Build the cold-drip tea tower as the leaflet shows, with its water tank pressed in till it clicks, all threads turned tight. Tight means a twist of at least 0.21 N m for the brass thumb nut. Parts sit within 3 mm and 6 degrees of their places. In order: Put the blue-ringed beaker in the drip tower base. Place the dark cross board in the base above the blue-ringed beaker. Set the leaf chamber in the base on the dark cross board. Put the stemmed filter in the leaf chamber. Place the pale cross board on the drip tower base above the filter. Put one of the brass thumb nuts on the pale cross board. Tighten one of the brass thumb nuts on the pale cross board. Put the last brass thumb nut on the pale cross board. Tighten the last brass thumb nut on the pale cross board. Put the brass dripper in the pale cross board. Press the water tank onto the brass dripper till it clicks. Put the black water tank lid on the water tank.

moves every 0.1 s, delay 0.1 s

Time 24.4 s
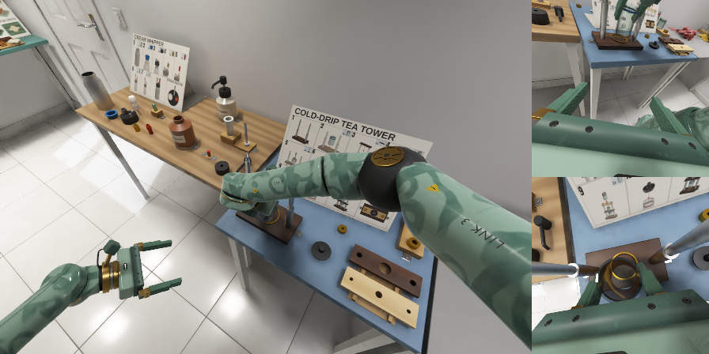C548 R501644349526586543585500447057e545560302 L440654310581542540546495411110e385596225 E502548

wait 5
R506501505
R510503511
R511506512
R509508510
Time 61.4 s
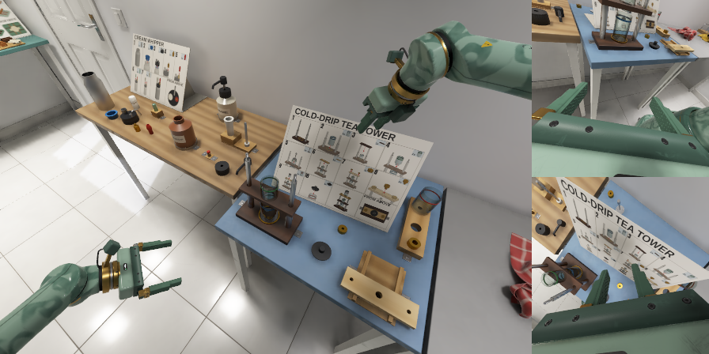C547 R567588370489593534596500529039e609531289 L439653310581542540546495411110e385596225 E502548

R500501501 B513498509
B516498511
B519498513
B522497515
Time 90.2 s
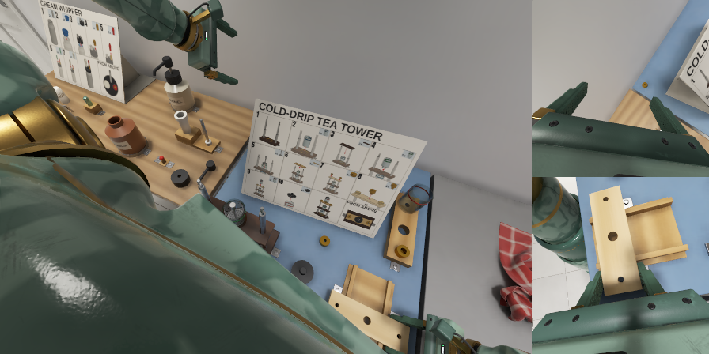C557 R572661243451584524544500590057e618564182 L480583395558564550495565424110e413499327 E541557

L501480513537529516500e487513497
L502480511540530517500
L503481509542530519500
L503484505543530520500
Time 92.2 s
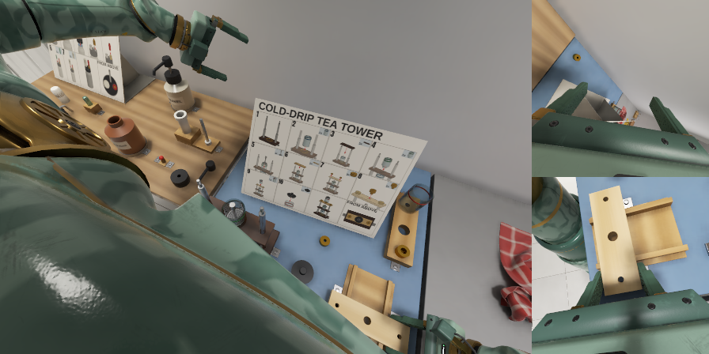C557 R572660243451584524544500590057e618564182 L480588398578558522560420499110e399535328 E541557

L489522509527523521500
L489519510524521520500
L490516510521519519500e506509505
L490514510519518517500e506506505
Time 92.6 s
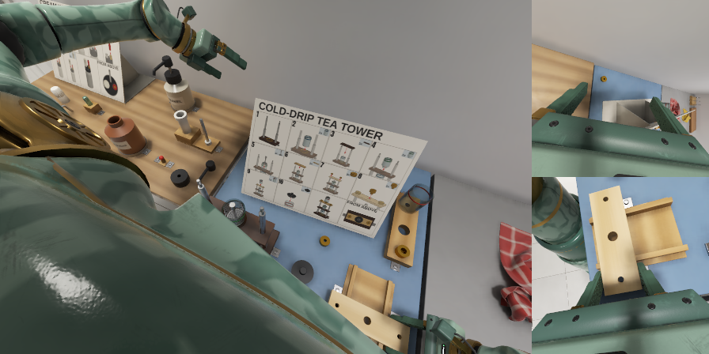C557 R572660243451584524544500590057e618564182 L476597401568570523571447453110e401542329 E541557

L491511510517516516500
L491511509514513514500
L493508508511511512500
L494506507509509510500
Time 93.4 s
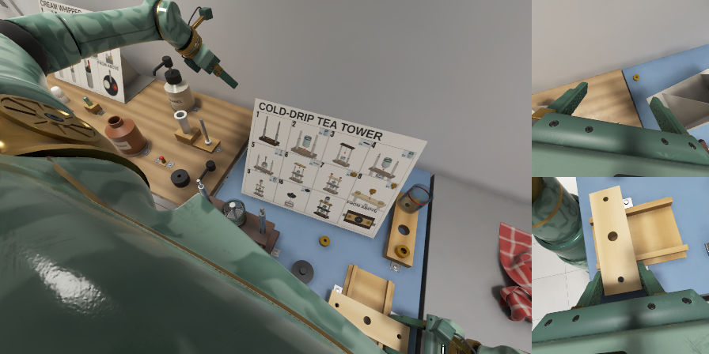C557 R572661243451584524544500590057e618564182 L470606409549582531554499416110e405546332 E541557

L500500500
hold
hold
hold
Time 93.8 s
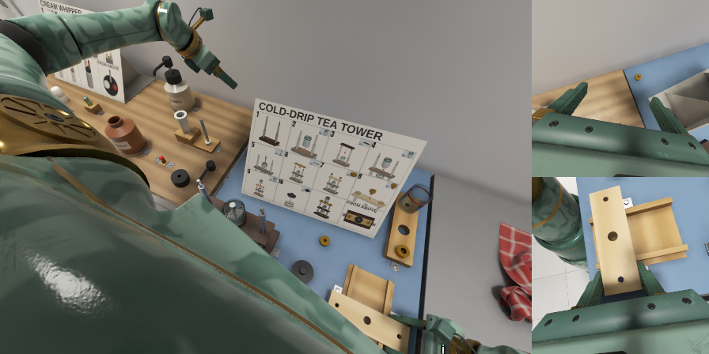C557 R573661243451584524544500590057e618564182 L470606409548582531554500416110e405546332 E541557

hold
L500499499
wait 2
L502501500500500500493
L510509499
L519519499500500500488
L527530499500499500500
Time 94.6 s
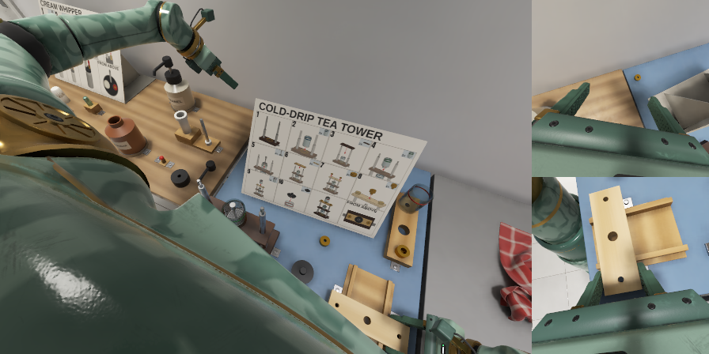C557 R573661243451584524544500590057e618564182 L472607409548582531554500416103e406547333 E541557

L532536498500499500488
L536538497500499500500
L537539498500499500489
L537539498500498500500
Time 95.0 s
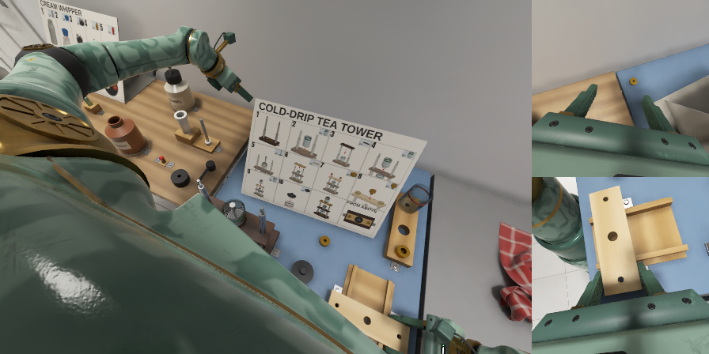C557 R573661243451584524544500590057e618564182 L485621408548582531555500417079e414558336 E541557

L536539498500498500490
L533536498
L529532498501499500496
L522524498
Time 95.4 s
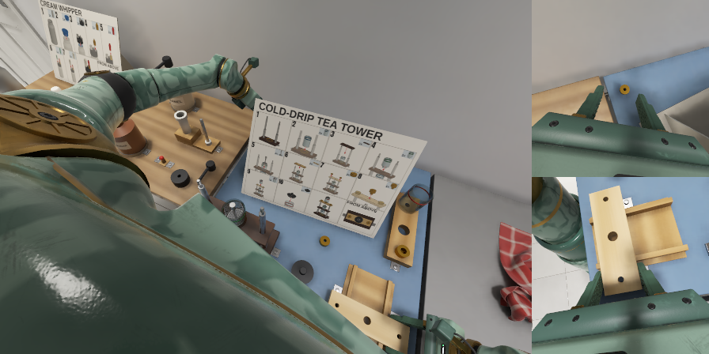C557 R572661243451584524544500590057e618564182 L500638407548582532556499417058e428571338 E541557

L515516499
L508507500
hold
hold
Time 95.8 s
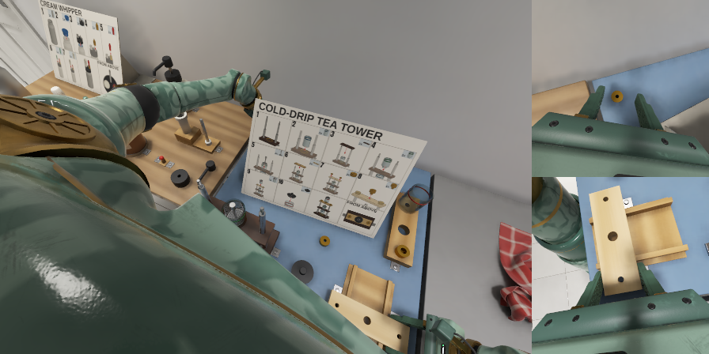C557 R572661243451584524544500590057e618564182 L507645407547582532557500418054e436576338 E541557

L499500499
hold
hold
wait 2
L501512501
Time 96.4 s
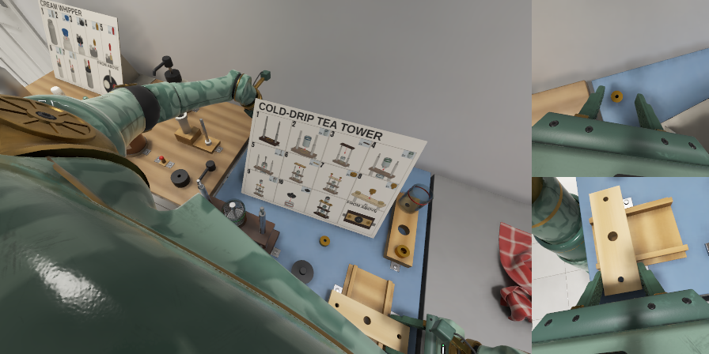C557 R572661243451584524544500590057e618564182 L507646406547582533557500418054e436576338 E541557

L502524502500499500500
L503531501
L502530501
L501526500
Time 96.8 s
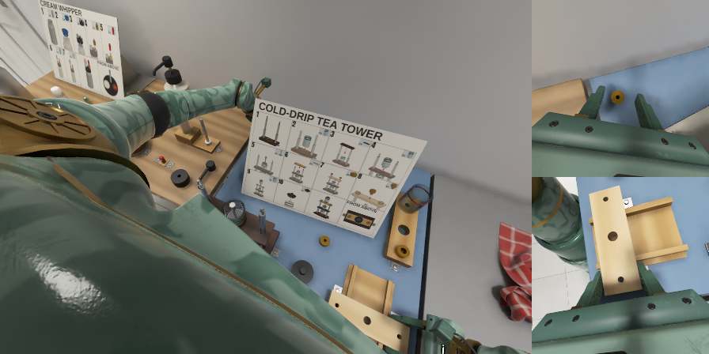C557 R572661243451584524544500590057e618564182 L508652407547582533558499418054e441580336 E541557

L500518500
L499510500
hold
hold
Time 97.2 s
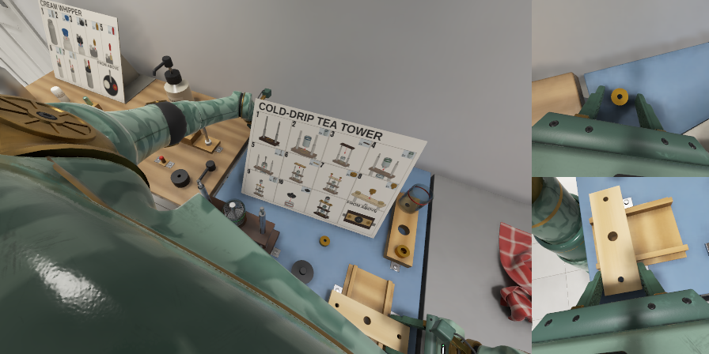C557 R572661243451584524544500590057e618564182 L508662407547582533558500418054e448583335 E541557

L499500500500500501460
L499500500500500501460
L500500500499500500460
L500500500500500500490
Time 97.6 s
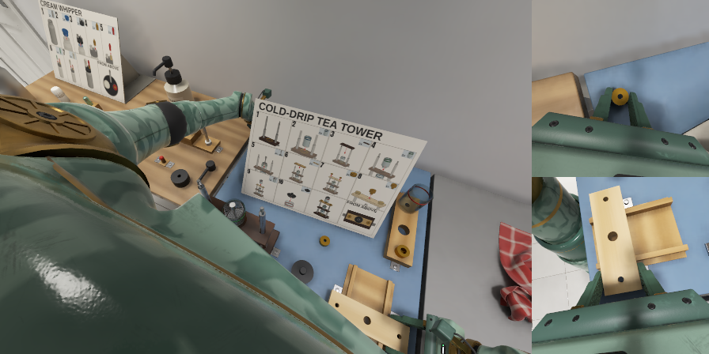C557 R573661243451584524544500590057e618564182 L508662407547582533558500418027e448583335 E541557

L500500500500500500490
L500500500500500500490
hold
hold
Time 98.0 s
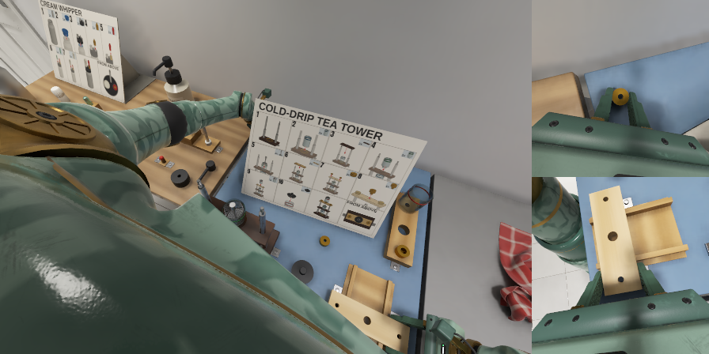C557 R573661243451584524544500590057e618564182 L508662407547582533558500418027e448583335 E541557

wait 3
R500491500 L500488500
R500483500 L499476500
R500481500 L494464498
R499485499 L490458495
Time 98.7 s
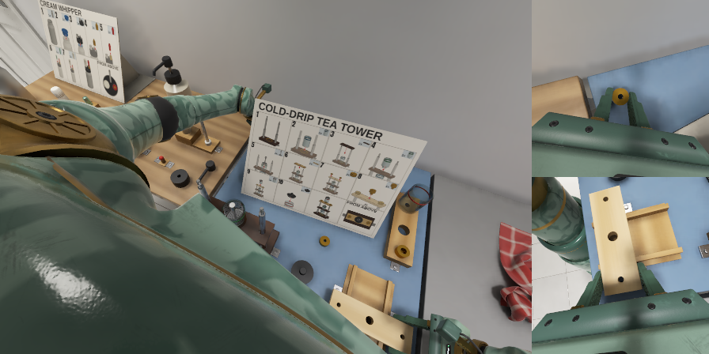C557 R573656243451584524544500590057e619562180 L508656407546582533558500418027e444581336 E541557

R499490500 L486454493
L483453492
L481452492
L481451492
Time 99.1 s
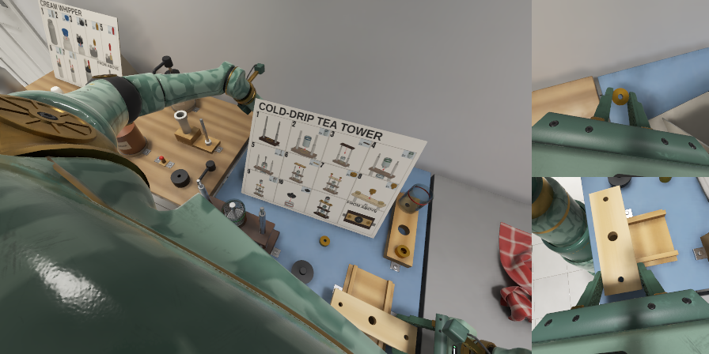C557 R572653243451584524544500590057e619559179 L501637405546582533558500419027e428571338 E541557

L481451492
L481451492
L481452492
L482452492
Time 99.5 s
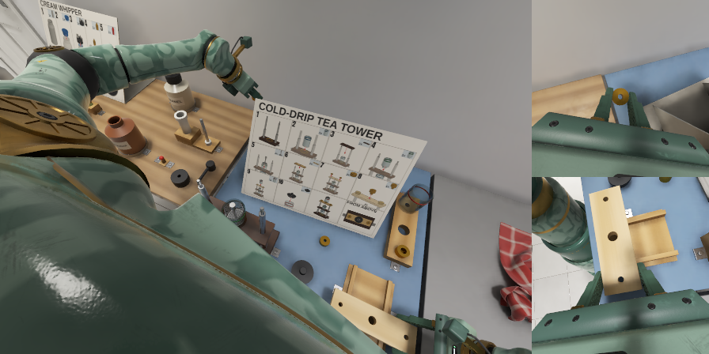C557 R572653243451584524544500590057e619560179 L493616401546582533558500419027e415558336 E541557

L484456493
L486462493
L489470495
L492478497
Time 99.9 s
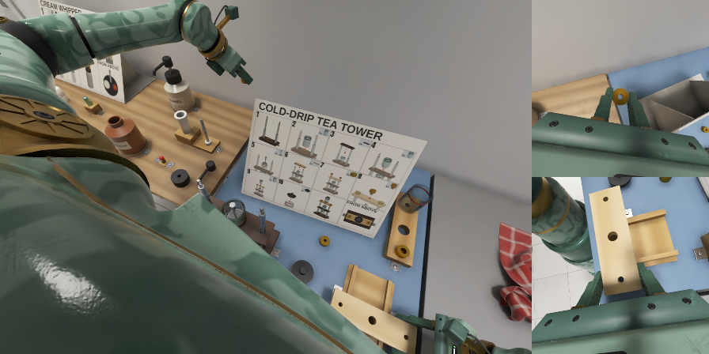C557 R572653243451584524544500590057e619560179 L486599399546582533558500418027e407547334 E541557

L496488499
hold
L499499500
hold
hold
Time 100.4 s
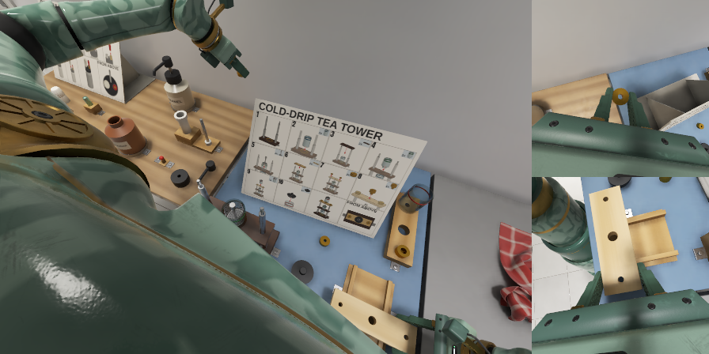C557 R572653243451584524544500590057e619560179 L485595398547582533558500418027e405544332 E541557

B497499505
B493497515
B488495527
B484493538
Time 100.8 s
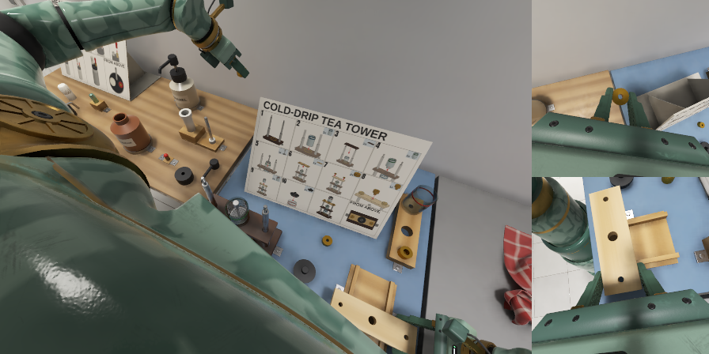C557 R572653243451584524544500590057e619559178 L485595398547582533558500418027e406544333 E541557

B479490549
B475488558
B472487566
B470485572
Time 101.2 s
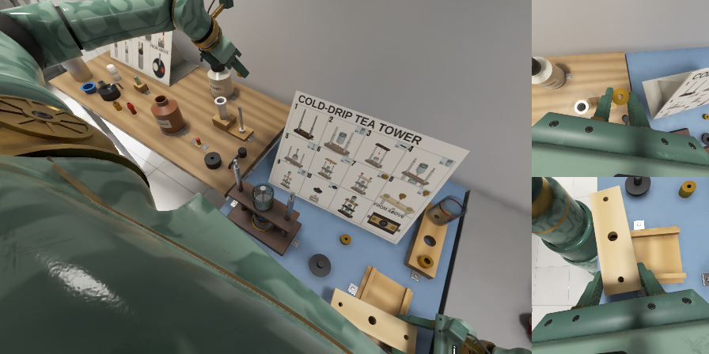C557 R572653243451584524544500590057e619559177 L485595398547582533558500418027e408544336 E541557

B467484577
B466483580
B465483581
B466483580
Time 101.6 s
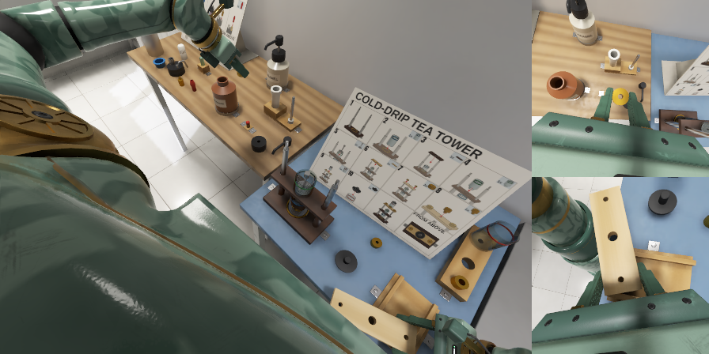C557 R573653243451584524544500590057e619560177 L485595398547582533558500418027e409544337 E541557

B467483578
B468484575
B471486569
B474488562
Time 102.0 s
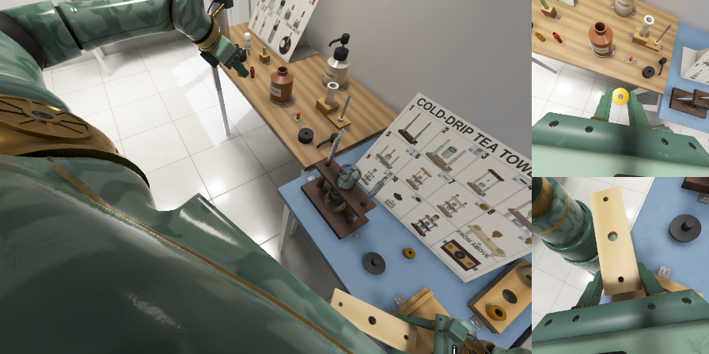C557 R572653243451584524544500590057e619560177 L485595398547582533558500418027e408544336 E541557

B477490553
B481491543
B486493532
B491496521
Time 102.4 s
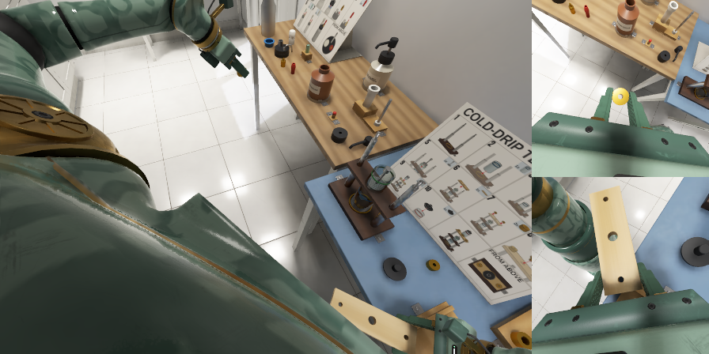C557 R573653243451584524544500590057e619560178 L485595398547582533558500418027e407544334 E541557

hold
hold
hold
hold
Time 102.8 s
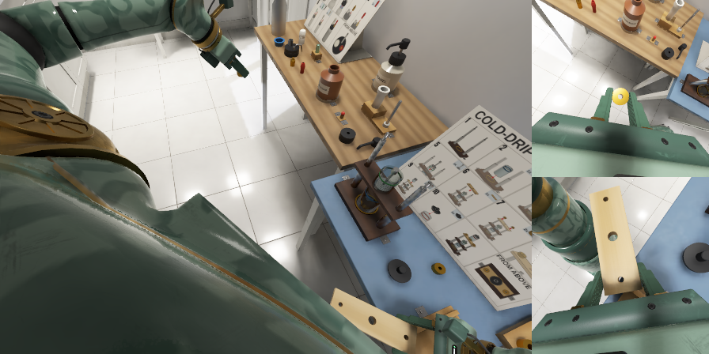C557 R572653243451584524544500590057e619559179 L485595398547582533558500418027e405544332 E541557

hold
hold
hold
E494498
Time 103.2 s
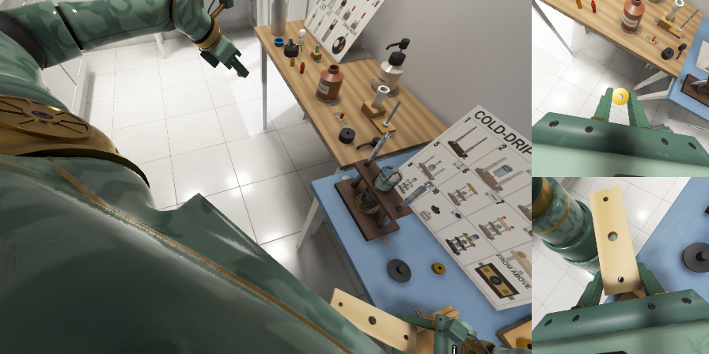C557 R573653243451584524544500590057e619560179 L485595398547582533558500418027e405544332 E541557

E472493
E439484
E406475
E382469
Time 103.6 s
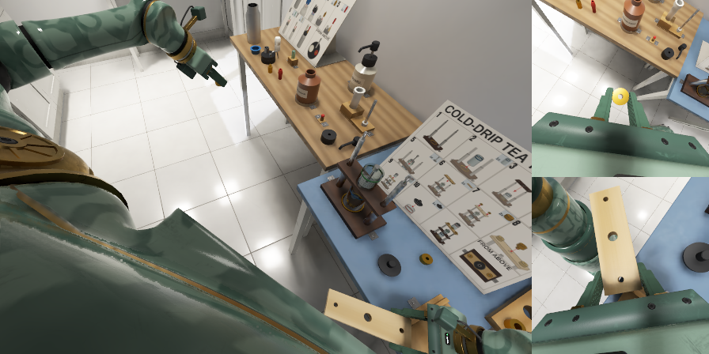C555 R570654252448584517531500595057e626560196 L461596394542582539569500427027e392544317 E533555

E375467
E385470
E412477
E447486
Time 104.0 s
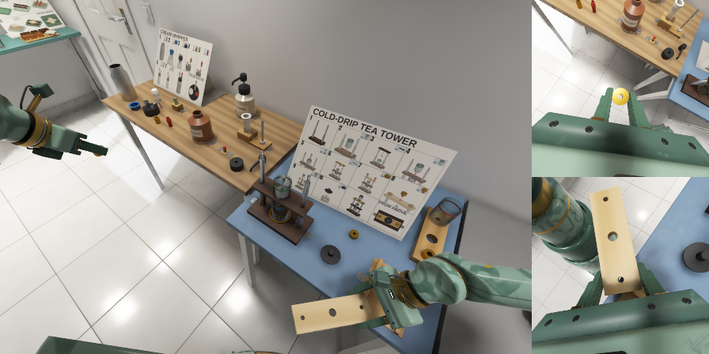C547 R551656282446584490481500598057e627563260 L388598353517582554595500470027e364547253 E504548

hold
hold
hold
hold
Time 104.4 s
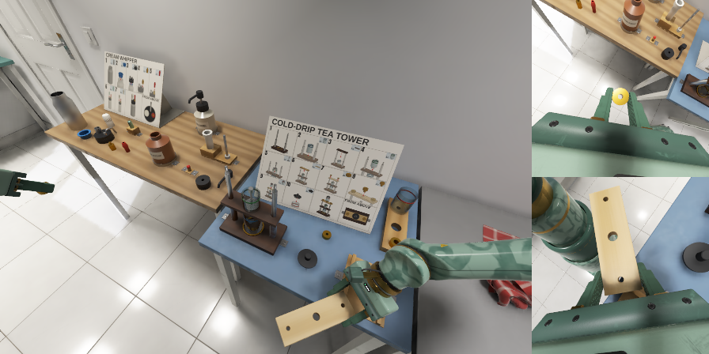C545 R544657288448584483468500595057e622563276 L373599337510582556598500482027e362548234 E496546

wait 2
R494489506500504500500
R487478514500508500500
R480468520500512500500
R476462523500514501500
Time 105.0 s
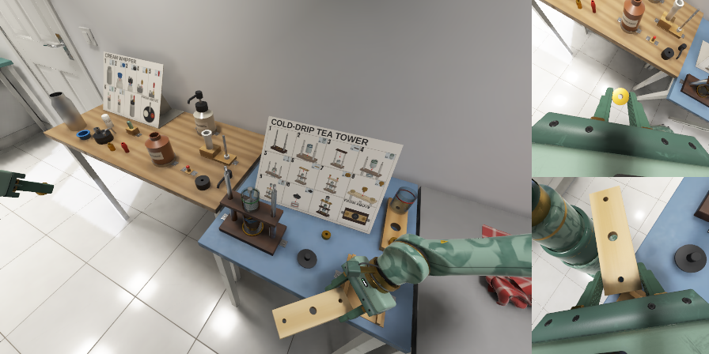C545 R542654290448584485472500596057e622562276 L373599337510582556598500482027e362548234 E496545

R474458526500515501500
R474458526500516501500
R474458526500516501500
R474458527500516501500
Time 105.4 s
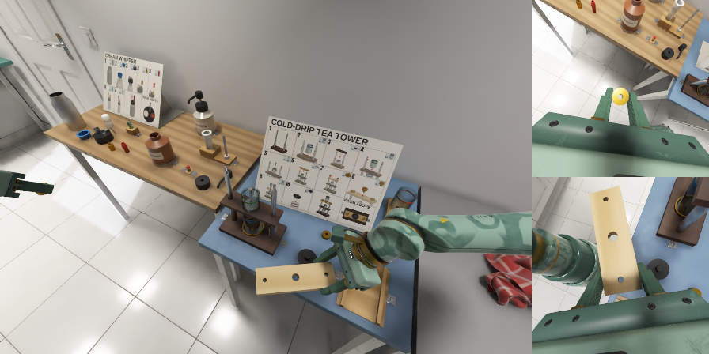C545 R531636302445584498495500600057e621558279 L373599337510582556598500482027e362548234 E496545

R474457527500516500500e487488519
R475457527500516500500e484486521
R475458526500516501500
R475459525500515501500
